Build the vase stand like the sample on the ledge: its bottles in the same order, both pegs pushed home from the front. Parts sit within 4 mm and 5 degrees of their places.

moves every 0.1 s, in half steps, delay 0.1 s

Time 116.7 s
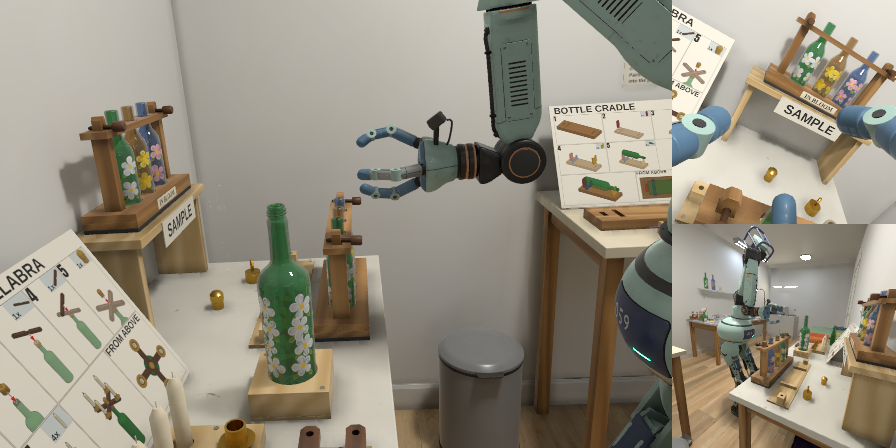C518 R509548478400501506506500600075t500454646i540523646m460523646e570461466

hold
hold
hold
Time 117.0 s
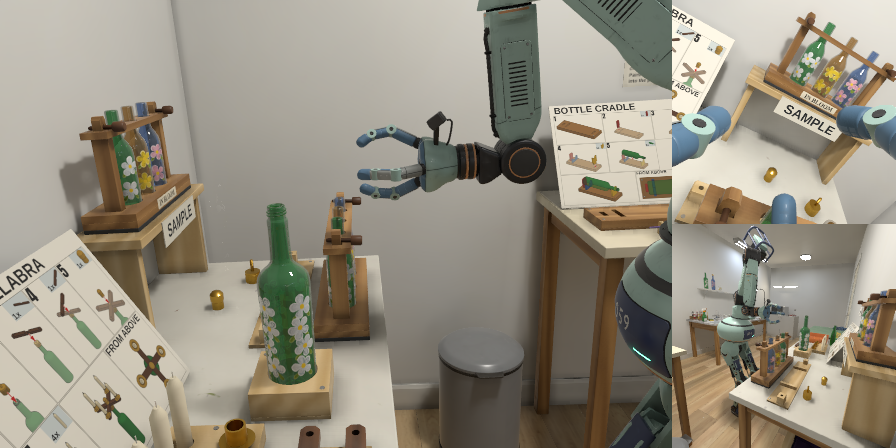C518 R509548478400501506506500600075t500454646i540523646m460523646e570461466

done
